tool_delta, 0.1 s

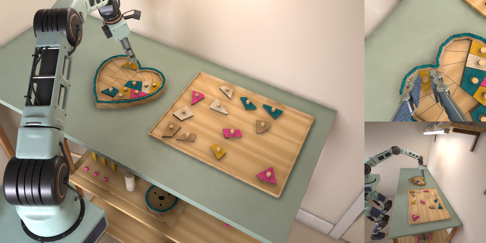R -164 894 1111, 25 96 12, 46 0 -89, 22. Base. Camera 974, 3 75 66, 100 -4 0

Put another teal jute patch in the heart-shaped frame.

R509526485503495487504 B500500500
